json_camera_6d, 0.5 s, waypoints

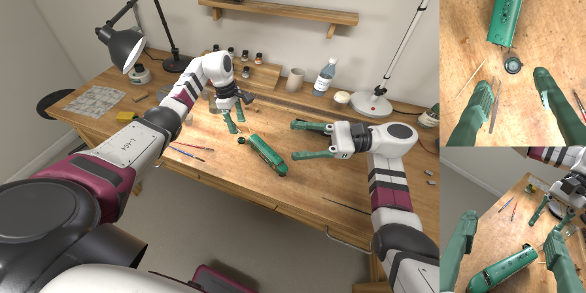R 204 -17 496, -96 -1 29, 15 -88 46, 80. L 61 -80 655, 31 71 64, -47 69 -54, 50. Camera 1446, 0 -62 -78
{"right": {"position": [0.204, -0.017, 0.496], "rotation": [-0.251, -0.483, -0.839, 0.146, -0.876, 0.460], "gripper": 0.080}, "left": {"position": [0.061, -0.080, 0.655], "rotation": [0.826, 0.133, -0.548, -0.473, 0.694, -0.543], "gripper": 0.050}}

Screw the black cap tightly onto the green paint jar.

{"right": {"position": [0.233, 0.026, 0.507], "rotation": [-0.003, -0.627, -0.779, 0.318, -0.739, 0.593], "gripper": 0.046}, "left": {"position": [0.062, -0.081, 0.655], "rotation": [0.833, 0.125, -0.538, -0.461, 0.695, -0.552], "gripper": 0.050}}
